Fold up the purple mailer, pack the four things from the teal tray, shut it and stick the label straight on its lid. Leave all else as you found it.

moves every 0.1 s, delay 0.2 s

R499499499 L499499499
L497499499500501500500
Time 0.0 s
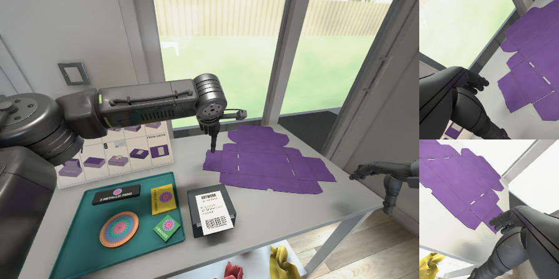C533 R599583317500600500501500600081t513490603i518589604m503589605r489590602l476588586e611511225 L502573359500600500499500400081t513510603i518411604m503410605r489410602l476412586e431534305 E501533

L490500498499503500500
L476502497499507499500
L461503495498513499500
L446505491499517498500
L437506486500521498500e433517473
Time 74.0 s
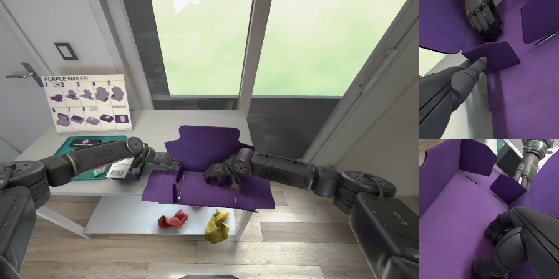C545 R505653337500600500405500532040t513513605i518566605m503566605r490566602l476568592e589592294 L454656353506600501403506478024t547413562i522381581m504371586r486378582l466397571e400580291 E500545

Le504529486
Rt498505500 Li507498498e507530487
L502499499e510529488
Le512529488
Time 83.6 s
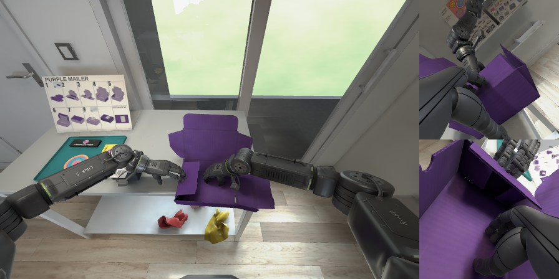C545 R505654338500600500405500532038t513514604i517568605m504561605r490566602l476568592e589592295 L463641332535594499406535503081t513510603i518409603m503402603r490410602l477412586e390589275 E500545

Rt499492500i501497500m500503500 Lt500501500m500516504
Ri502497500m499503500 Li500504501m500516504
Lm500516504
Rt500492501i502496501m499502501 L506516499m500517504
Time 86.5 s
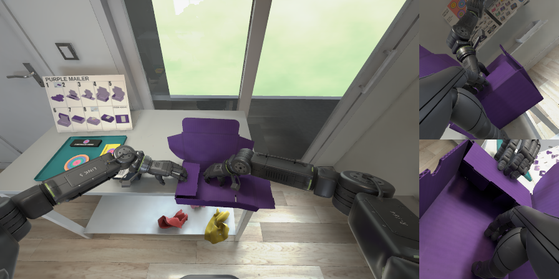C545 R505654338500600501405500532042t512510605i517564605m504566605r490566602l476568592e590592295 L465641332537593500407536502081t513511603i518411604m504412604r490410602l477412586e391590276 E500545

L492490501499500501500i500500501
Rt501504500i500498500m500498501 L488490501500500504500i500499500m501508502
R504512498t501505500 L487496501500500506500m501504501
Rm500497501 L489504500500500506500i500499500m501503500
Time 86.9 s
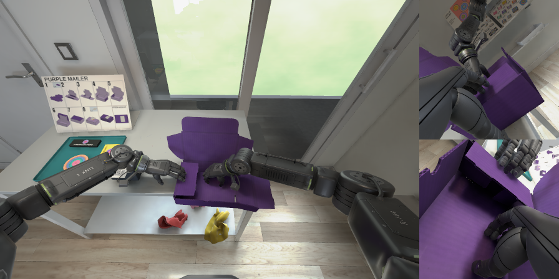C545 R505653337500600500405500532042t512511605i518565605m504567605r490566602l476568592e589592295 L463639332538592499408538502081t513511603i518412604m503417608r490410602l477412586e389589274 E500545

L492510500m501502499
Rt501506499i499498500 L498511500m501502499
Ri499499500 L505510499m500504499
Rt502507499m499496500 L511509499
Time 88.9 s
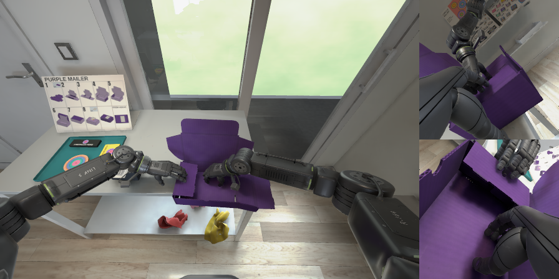C545 R505653337500600500405500532038t513515605i518565605m504566605r490566602l476568592e589592295 L464641332537593499407537502081t513511603i518413604m503415606r489409602l477412586e390590275 E500545

Ri500503500 L490505500500500505500m500499500
L494509500m500499500
Rt499499500 L500510500m500501500
Ri500503501 L506509500
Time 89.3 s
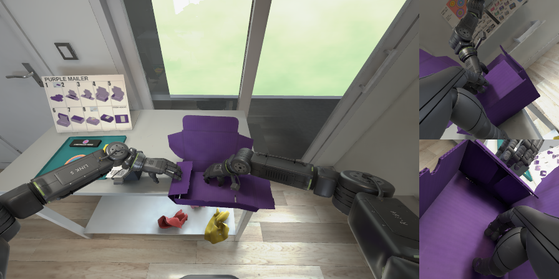C545 R505653337500600500405500532038t513515604i518564605m504566605r490566602l476568592e589592295 L460638332533594499406533502081t513511603i518411604m503413607r489410602l477412586e388587274 E500545

Rt499498501 L512509499
L515510499m500508501
L515512499
R504513498t499497500 L514514499m500508501
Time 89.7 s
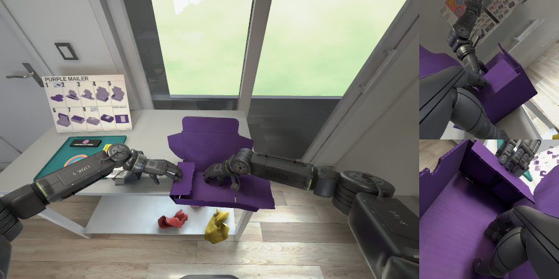C545 R505653337500600500405500532038t513514604i518565605m503565605r490566602l476568592e589592295 L461641332533594499406533502081t513511603i518411604m504407605r489410602l477412586e389588275 E500545

L510512499m500509501
L505509499
Rt499496500 Li500502501m500508502
hold
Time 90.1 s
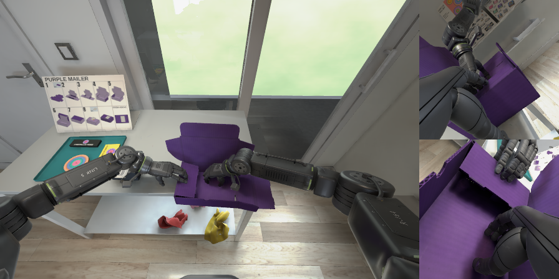C545 R505653337500600500405500532038t513515604i518565605m503566605r490566602l476568592e589592295 L465643332533594499406533502081t513511603i518409604m503409604r489409602l477412586e391590276 E500545

Ri501504500 Li500503501
Lm500508502
Rt499496501 L502507500499501503500
Rm501496501 L504511500499501506500i500504501m501509503
Rt499495501 L506516500499500510500
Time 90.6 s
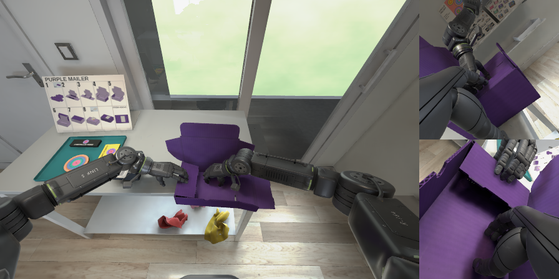C545 R505654337500600500405500532038t513514604i518565605m503565605r490566602l476568592e589592295 L465643332534594500406534502081t513511603i517409604m503409604r489409602l477412586e391590276 E500545

Ri500503501m501497501 L505518500500500511500i501503501
L503513500500500511500i500499500
L501509500i500498500m500504501
L501505500500500504500
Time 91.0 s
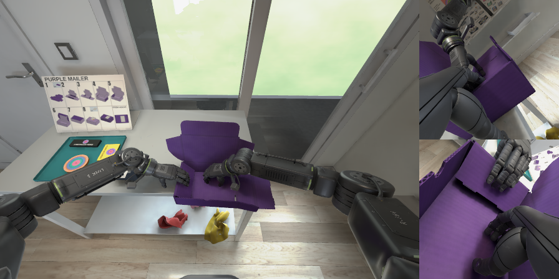C545 R505653337500600500405500532039t513514605i518566605m504565605r490566602l476568592e589592294 L466648331525597499403525503081t513511603i518413605m504413606r489409602l477412586e393590278 E500545

R504512498t498494500i499502500 L500502500m499503501
Lm499503500
Lm499502500
Rm500498500 Lt500492502i500503501m500500499r500504500l500502501
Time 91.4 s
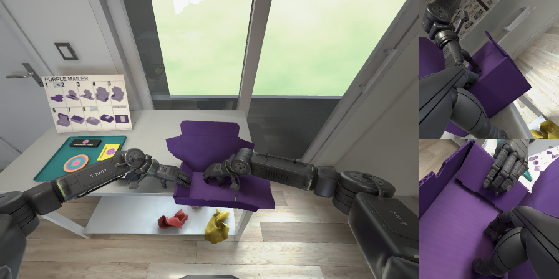C545 R505653337500600500405500532039t513514604i518566606m503565605r490566602l476568592e589592294 L466650331521598499402521503081t513511603i518412605m504413606r489409602l477412586e393590279 E500545

R505512498 Lt500490502i500505501m500499500r500506500l500503502
Ri499502500 Lt500491501i500501500m500499499r500506500
Li500499500m500499500r500506500
Ri499501501 Lt500497500r500503501l500503502
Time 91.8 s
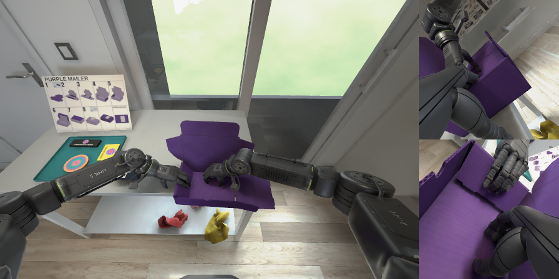C545 R505653337500600500405500532039t513514604i518566605m503565605r490566602l476568592e589592294 L466650331521598499402521503078t513503605i518413605m503412606r490414602l477414587e393590279 E500545

Rt498493501 Lt500496500m500499500r500501501l500504502
Ri499500501 Lt500495500
Ll500498499
Rm500500501 Lt500495500r500501500
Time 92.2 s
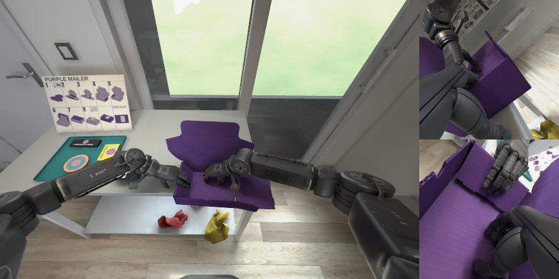C545 R505653337500600500405500532039t512514604i518567606m503564605r490566602l476568592e589592294 L466650331521598499402521503074t513498605i518412605m503410605r489414602l476418589e393590279 E500545

Rt499493500 Lt500493500l500498499
Ri499499500m500501501 Lt500493500
Rt499493500m500502501 Lt499490500
Rt499493500m500503500 Lt499490500
Lt500490500
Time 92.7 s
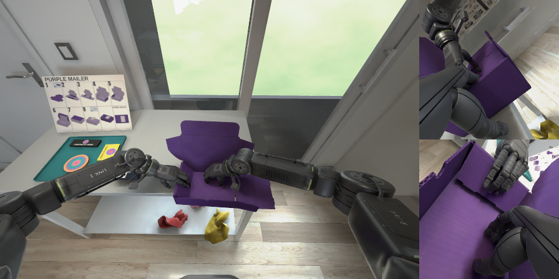C545 R505653337500600500405500532038t512514605i518566606m503563605r490566602l476568592e589592295 L466650331521598499402521503067t513490605i518412605m503410605r489413601l476415588e393590279 E500545

Ri499499500m500504500 Lt500491500
Lt500492500
Ri499498500m500503501 Lt500494500
Lt500495500
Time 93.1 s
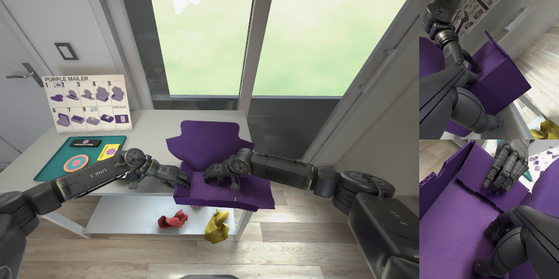C545 R505653337500600500405500532039t512514604i517566605m503564605r490566602l476568592e589592294 L466650331521598499402521503056t513479605i518412605m503410605r489413601l476415588e393590279 E500545

Lt500496500
Lt500496500
Rt500493500i500497500 Lt500496500
Rm500503501 Lt500496500
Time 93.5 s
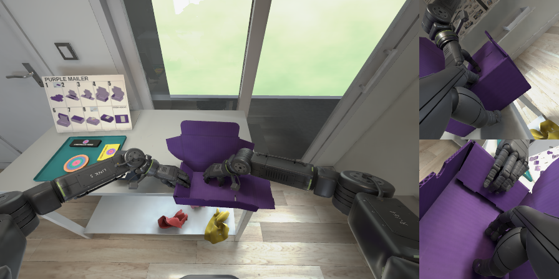C545 R505653337500600500405500532040t512514604i517566605m503565605r490566602l476568592e589592295 L466650331521598499402521503049t513472605i518412605m503410605r489413601l476415588e393590279 E500545

Lt500496500
Lt500496500
Lt500495500
Lt500497498i500503501m500502500r500502501
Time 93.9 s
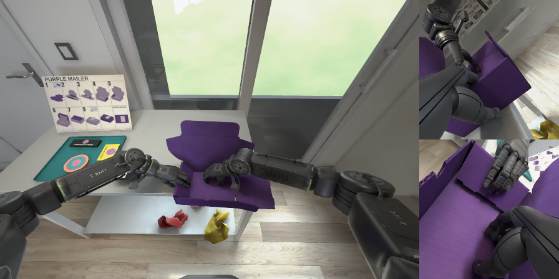C545 R505653337500600500405500532040t512513604i518566605m504565605r490566602l476568592e589592294 L466650331521598499402521503044t513468605i518412605m503410605r489413601l476415588e393590279 E500545

Ri499496500 Lt501488494i500508502m500505500r500504501
Lt503480489i500514503m500508501r500505501l500501501
Lt503477486i499517503m500509501r500505501
Rt500495501 Lt503482489r500504501
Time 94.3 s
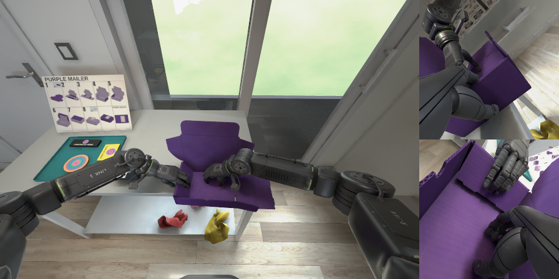C545 R505653337499600500405500532040t512513604i518566605m504565605r490566602l476568592e589592294 L466650331521598499402521503036t513461603i518414605m503412605r489414602l476415588e393590279 E500545

Li500510501r500503500
Lt503482489
Ri500495500 Lr500502500
L502500500r500498500
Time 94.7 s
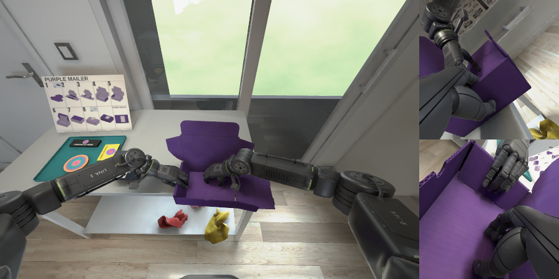C545 R505653337500600500405500532040t512513604i518567605m504565605r490566602l476568592e589592294 L466650331520598499402520503022t513456601i517422607m504421606r490420603l476416588e393590279 E500545

Ri500494500m499503501 L503499500
Rt500495500 L504499500
Ri499494500 L506498500i499507501r500503500
Rt500496500 L507498500
L507497500
